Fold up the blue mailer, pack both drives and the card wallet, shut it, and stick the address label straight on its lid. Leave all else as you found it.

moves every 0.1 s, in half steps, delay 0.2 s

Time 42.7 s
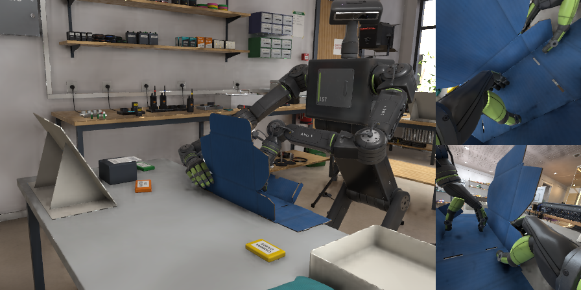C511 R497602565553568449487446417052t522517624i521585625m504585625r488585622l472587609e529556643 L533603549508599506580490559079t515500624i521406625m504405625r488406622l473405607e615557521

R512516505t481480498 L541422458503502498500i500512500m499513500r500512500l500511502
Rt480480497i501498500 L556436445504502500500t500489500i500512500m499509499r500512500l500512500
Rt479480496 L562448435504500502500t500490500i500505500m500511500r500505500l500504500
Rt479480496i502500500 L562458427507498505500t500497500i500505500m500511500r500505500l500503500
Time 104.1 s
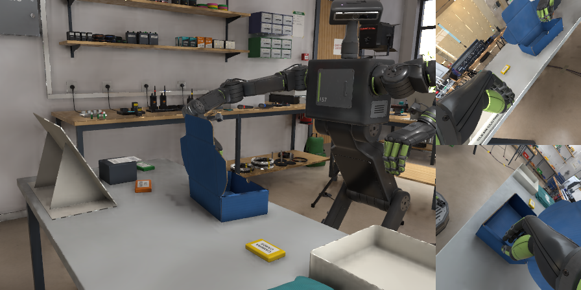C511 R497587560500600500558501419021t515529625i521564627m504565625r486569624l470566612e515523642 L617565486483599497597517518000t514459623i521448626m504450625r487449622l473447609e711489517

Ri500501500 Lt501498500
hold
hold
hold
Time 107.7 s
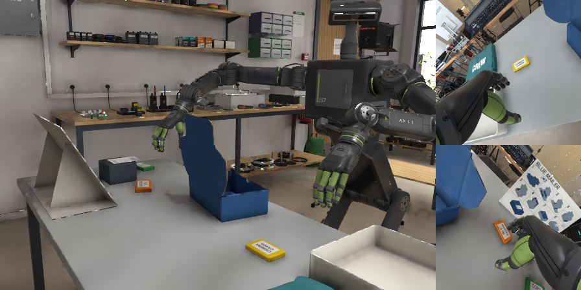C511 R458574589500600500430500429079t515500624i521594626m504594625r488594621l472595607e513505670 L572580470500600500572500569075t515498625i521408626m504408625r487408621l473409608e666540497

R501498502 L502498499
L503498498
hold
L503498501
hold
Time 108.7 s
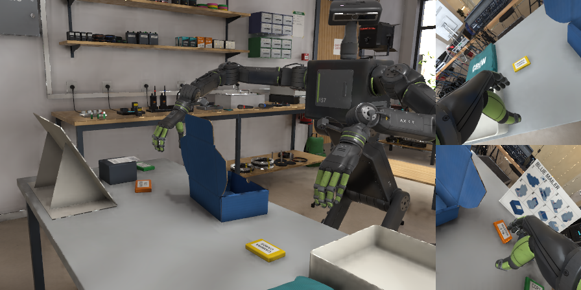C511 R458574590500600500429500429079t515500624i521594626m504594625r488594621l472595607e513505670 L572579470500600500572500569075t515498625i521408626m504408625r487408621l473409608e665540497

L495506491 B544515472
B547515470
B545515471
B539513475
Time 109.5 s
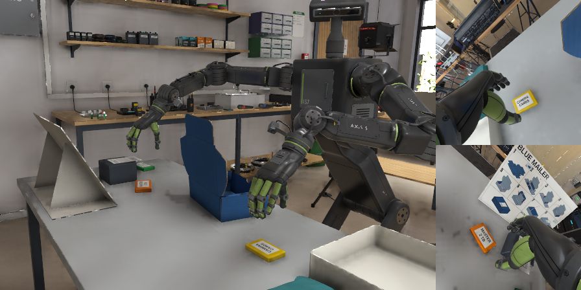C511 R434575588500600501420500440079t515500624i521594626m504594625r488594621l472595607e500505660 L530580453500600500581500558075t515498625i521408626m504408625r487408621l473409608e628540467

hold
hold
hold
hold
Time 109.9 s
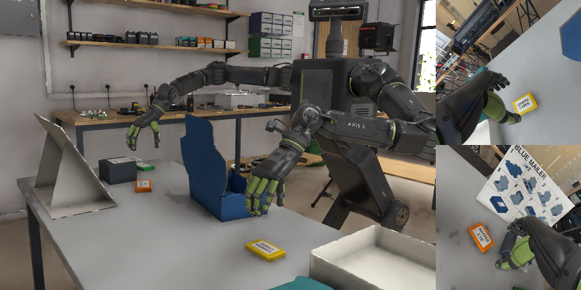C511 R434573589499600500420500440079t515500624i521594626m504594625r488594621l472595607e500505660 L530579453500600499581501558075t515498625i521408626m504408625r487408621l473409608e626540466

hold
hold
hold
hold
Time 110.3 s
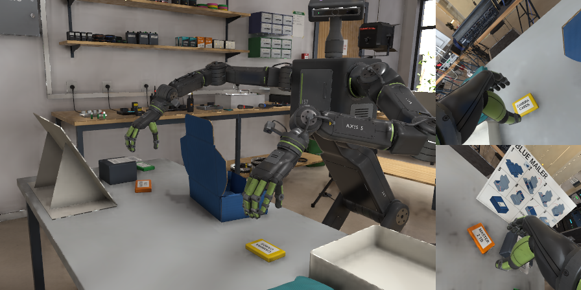C511 R433574588500600500420500440079t515500624i521594626m504594625r488594621l472595607e500505659 L529580453500600500581500558075t515498625i521408626m504408625r487408621l473409608e626540466

R501506486500512500500
R504512470499524498500
R505514465499530498500
R504514467500530500500
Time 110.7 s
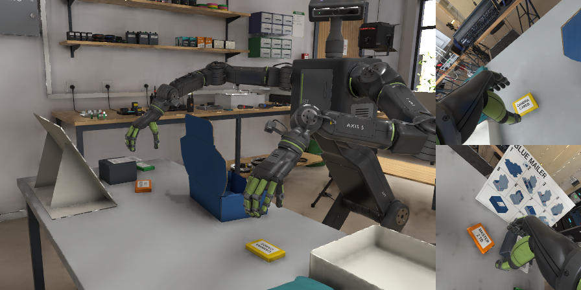C511 R433575587500600500418500443079t515500624i521594626m504594625r488594621l472595607e499505658 L529580453500600500581500558075t515498625i521408626m504408625r487408621l473409608e626540466

R505514469500530500500
R505516469500530500500
R504516467500530500500
R504514470500528500500
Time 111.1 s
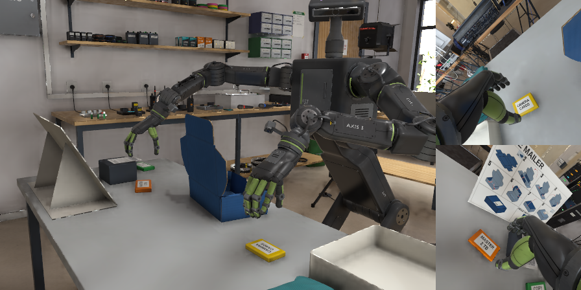C511 R434578580500600500407500463079t515500624i521594626m504594625r488594621l472595607e497505650 L529580453500600500581500558075t515498625i521408626m504408625r487408621l473409608e626540466

R503506482498518501500
hold
R502498503500500500500
hold
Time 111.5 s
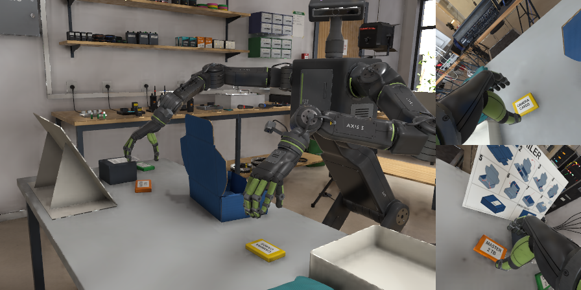C511 R434581573500600500402500482079t515500624i521594626m504594625r488594621l472595607e496507641 L529580453500600500581500558075t515498625i521408626m504408625r487408621l473409608e626540466

hold
R501530502e500510488
R501562502
R500574500499502498500
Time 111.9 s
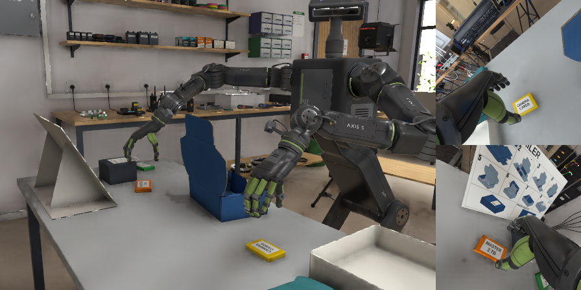C511 R434581574500600500402500482079t515500624i521594626m504594625r488594621l472595607e496507641 L529580453500600500581500558075t515498625i521408626m504408625r487408621l473409608e626540466

R500568500
R501560502
R502554503t500505500i500496500m500495500r500494500l500496502
R502542503
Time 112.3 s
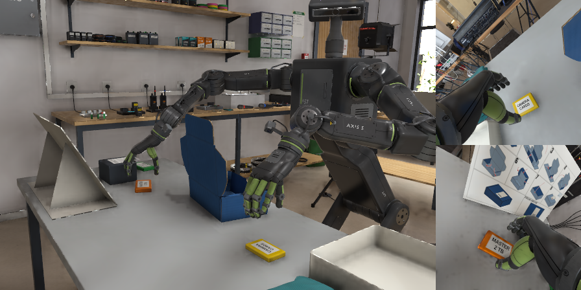C511 R434596574501600500402501482079t515500624i521594626m504594625r488594621l472595607e497515637 L529580453500600500581500558075t515498625i521408626m504408625r487408621l473409608e626540466

R501528502t500505500i500496500m500495500r500495500l500496501e504518486
R503514501t500505500i500496500m500495500r500497500l500496501e501504486
Rt500501500i499500500m500500499e500500493
Rt501509500i500496500m500497500
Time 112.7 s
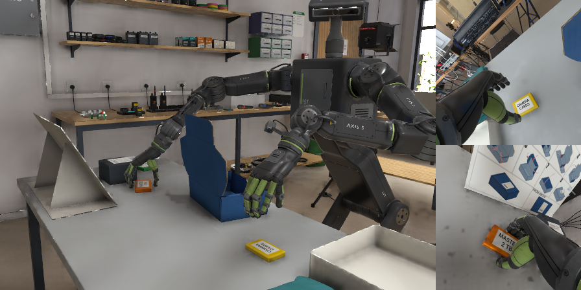C511 R434606574500600500402500482070t515504624i521590626m504589625r488589621l472591609e497521634 L529580453500600500581500558075t515498625i521408626m504408625r487408621l473409608e626540466

Rt501520499i500490500m500494500r500496500l500496500
Rt502531496i500484499m500491499r500496500
Rt502528495i499485499m500490499r500494500l500494500
Rt502527494i499483498m500489499r500496500l500494500
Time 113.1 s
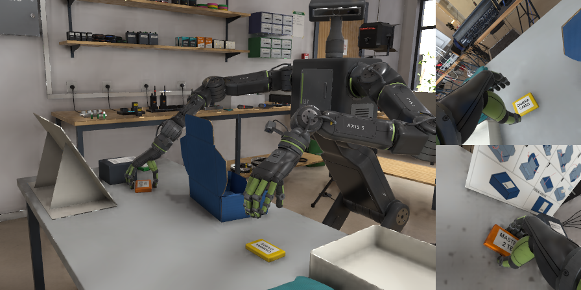C511 R434606573500600500402500482059t515511624i521584626m504586625r488586621l472587609e497520633 L529580453500600500581500558075t515498625i521408626m504408625r487408621l473409608e626540466

Ri500482498r500496500l500495500
Rt502527494l500497500
hold
Ri499484498
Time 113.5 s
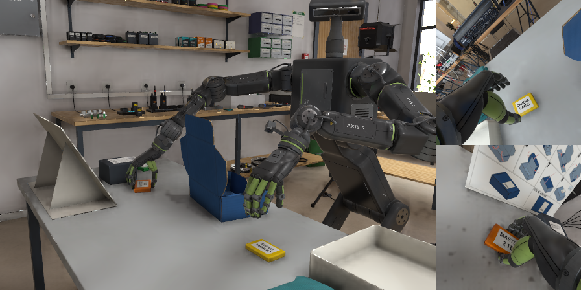C511 R434606573500600500402500482052t515515624i521582626m504582625r488583622l473579609e497520633 L529580453500600500581500558075t515498625i521408626m504408625r487408621l473409608e626540466

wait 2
R502474503
R506446506500498500500
R521432513501488502500
R546438524501474502500
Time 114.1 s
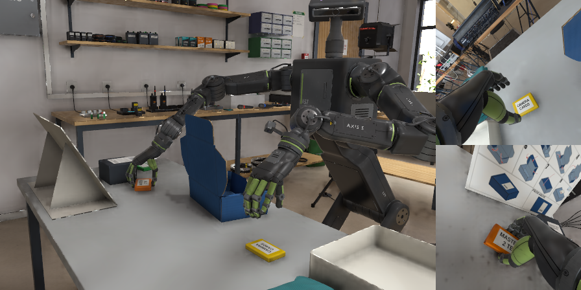C511 R434603574500600500402500482052t516515624i521582626m504582625r488583622l473579609e497519634 L529580453500600500581500558075t515498625i521408626m504408625r487408621l473409608e626540466

R560442532500466500500t500528493r500497500e504454579
R566446534500464500500e510456577 Le496498500
R566450531500462500500e516462576
R565454529500462500500e518468568
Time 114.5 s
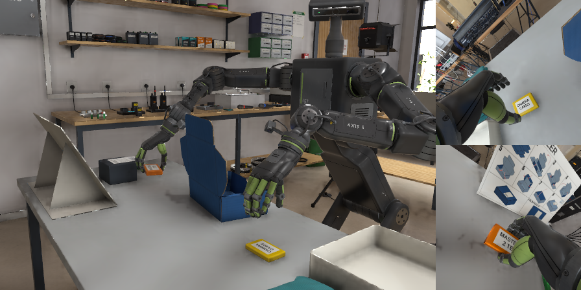C511 R444590578500600500407500463052t516515624i521582626m504582625r487583622l473579609e497510648 L529579453500600500581500558075t515498625i521408626m504408625r487408621l473409608e626540466

R564454528500462500500e522474566
R562456524500462500500e523478560
R561460522502462499500e523478552
R559460519502462499500e522478543
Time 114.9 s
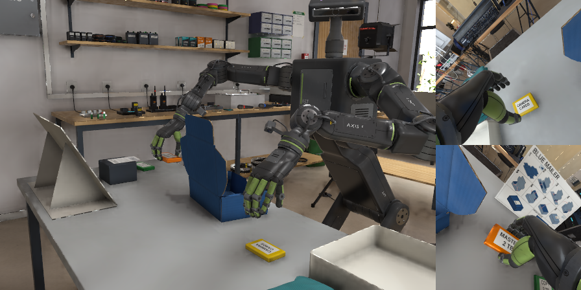C511 R458581584499600500421499439052t515515624i521582626m504582625r487583622l473579609e501503664 L529580453500600500581500558075t515498625i521408626m504408625r487408621l473409608e626540466

R557464516500462500500e521482536
R556468514500462500500
R554470510500462500500
R552474507500462500500
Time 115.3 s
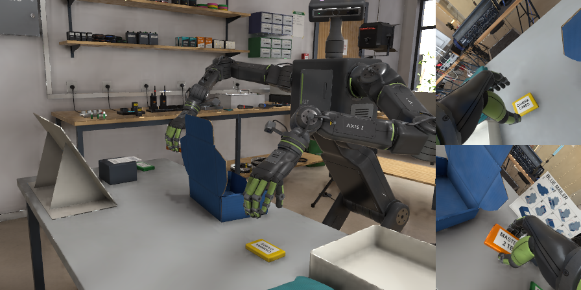C511 R471573588499600500441500419052t515515624i521582626m504582625r487583622l473579609e507499674 L529580453500600500581500558075t515498625i521408626m504408625r487408621l473409608e626540466

R552476502500462500500
R550478499502462499500
R549482493502462499500t499527494i500483498m501490498
R546488488500462500500
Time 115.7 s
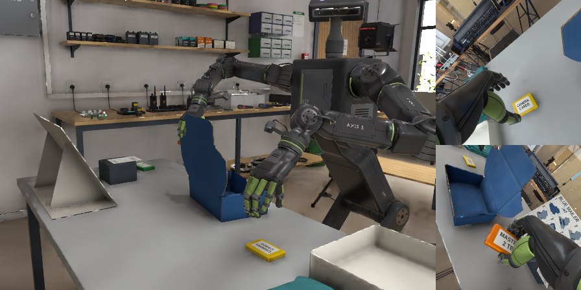C511 R482568588499600500467500406052t515515624i521582626m504582625r487583622l473579609e510498680 L529580453500600500581500558075t515498625i521408626m504408625r487408621l473409608e626540466

R544494480500462500500
R544498472500462500500
R544502463500464500500e479494464
R543506455500464500500
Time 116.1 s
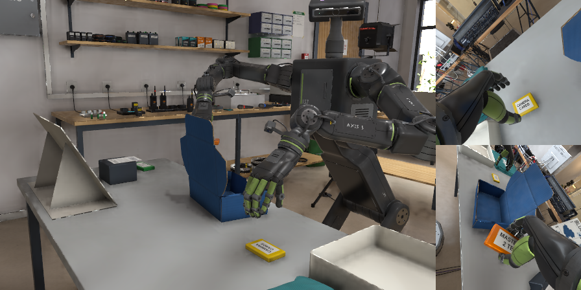C511 R492566584500600500496500400052t514515624i521582626m504582625r487583622l473579609e510498679 L529580453500600500581500558075t515498625i521408626m504408625r487408621l473409608e626540466

R541514439500464500500
R541522423500464500500
R537526412500468500500
R536528406500474500500e472514394
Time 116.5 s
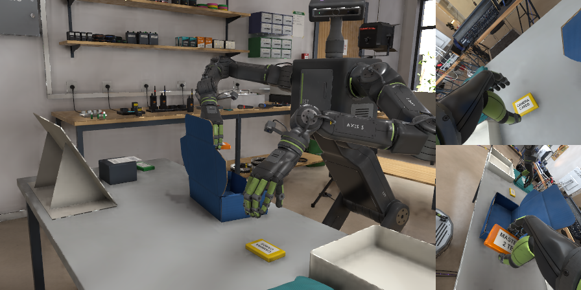C511 R500569572500600500523500403052t514515624i521582626m504582625r487583622l473579609e504498669 L529580453500600500581500558075t515498625i521408626m504408625r487408621l473409608e626540466

R532528403498482501500t501528494i500484498e479518392
R528526401498488501500e488520391
R528524401497494499500e497522394
R528522401e505522396
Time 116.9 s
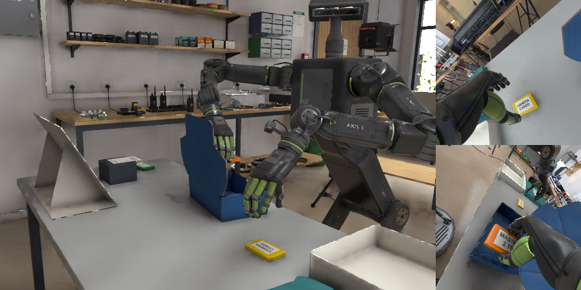C511 R507575551500600501541501409052t514515624i521582626m504582625r487583622l473579609e497502646 L529580453500600500581500558075t515498625i521408626m504408625r487408621l473409608e626540466

R528518401498500501500e512520401
R526516409e518522407
R517508444e515510441
R505500485e505502481
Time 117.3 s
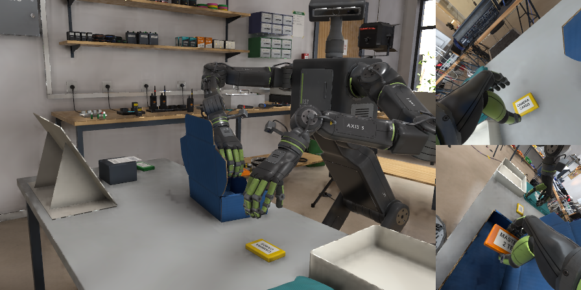C511 R513581529500600501543500410052t514515624i521582626m504582625r487583622l473579609e498507622 L529580453500600500581500558075t515498625i521408626m504408625r487408621l473409608e626540466

Rt502528494m500490498
hold
hold
hold
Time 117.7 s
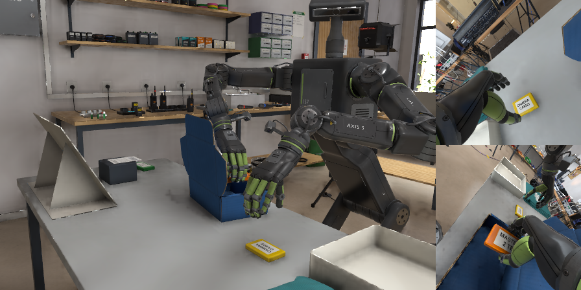C511 R514582524500600500543500410052t514515624i521582626m504582625r487583622l473579609e499508615 L529580453500600500581500558075t515498625i521408626m504408625r487408621l473409608e626540466

R500528500
R498560501
R499570503
R499562503
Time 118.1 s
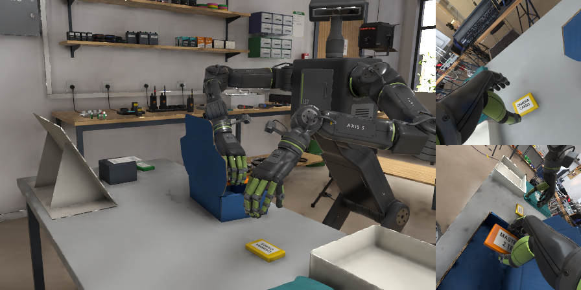C511 R514586524500600500543500410052t515515624i521582626m504582625r487583622l473579609e499509615 L529580453500600500581500558075t515498625i521408626m504408625r487408621l473409608e626540466

R499558503e508538486
R501552502
R501536502
R502524503t502521496i499488498m500493498
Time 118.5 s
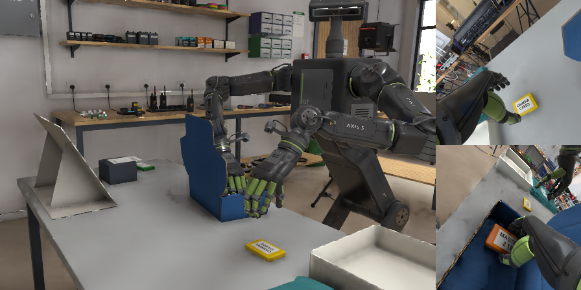C511 R514601524500600500543500410052t515515624i521582626m504582625r487583622l473579609e501520613 L529580453500600500581500558075t515498625i521408626m504408625r487408621l473409608e626540466

R499510503t500507500i500496500m500497500r500499500
Rt500499500i500501500m500501500r500501500l500501500
Rt499497500i500503500m500503500r500504500l500504500
Rt499495500i500505500m500505500r500506500l500505500
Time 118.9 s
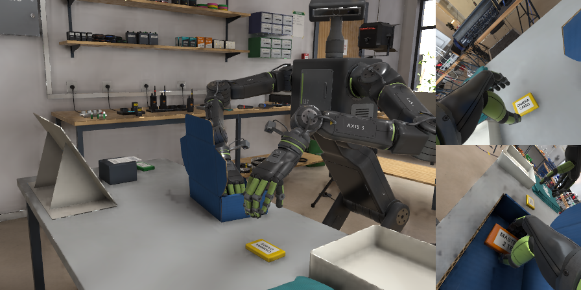C511 R514605524500600500543500410054t515514624i521583626m504583625r487583622l473579609e502524612 L529580453500600500581500558075t515498625i521408626m504408625r487408621l473409608e626540466

Rt500490500i500508500m500508500r500507500l501507500
Rt500490500i500504500m500504500r500502500
Rt500491500i500499500m500499500
Rm500497500
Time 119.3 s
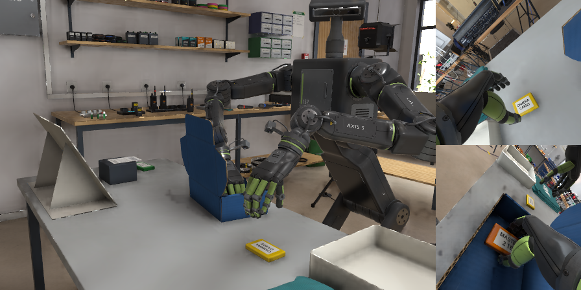C511 R514605524500600500543500410067t515508625i521590626m504590626r487590622l473586609e502524612 L529580453500600500581500558075t515498625i521408626m504408625r487408621l473409608e626540466

Rt500497499
Rt500499500l500501500
Rt500501500
R502494503t500508501i500497500m500498500l499503500
R502470503t501520500i500491500m500495500
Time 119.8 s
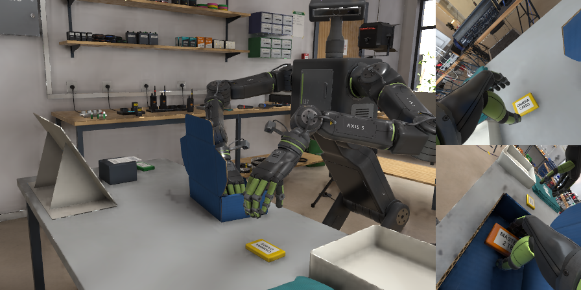C511 R514605524500600500543500410071t515502624i521587626m504588625r487589622l474587609e502524612 L529580453500600500581500558075t515498625i521408626m504408625r487408621l473409608e626540466

R501440502t502529497i500486499m500493499
R501414502t500496500i500503500m500502500e490444510
R502404508t499486500i500509500l500499500e490434515
R496418533500508500500t499476500i500517500m500512500r500506500l500506498e488434535 Le497498499
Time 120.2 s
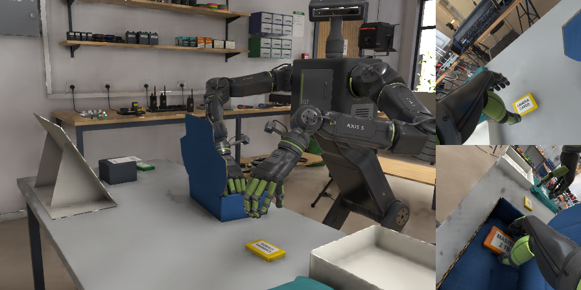C511 R513599524500600500543500410046t516520624i521579626m504583625r487589622l473590609e501520613 L529580453500600500581500558075t515498625i521408626m504408625r487408621l473409608e626540466

R485444559501516502500e486440556
R475468586502520503500l500505498e488442576
R468480597501522506500t500497500e494438582
R465490601501524506500
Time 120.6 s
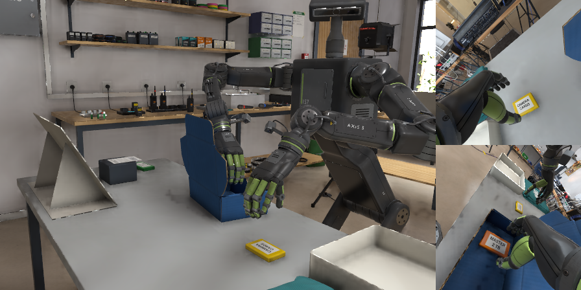C511 R512583530499600500537501407076t515502624i521593626m504593625r487593622l473595607e498505621 L529580453500600500581500558075t515498625i521408626m504408625r487408621l473409608e626540466

R463490600500526504500e503468586
R458492600502526503500e506494598
R455494598503524505500e510514605
R449496596503524505500e516520604
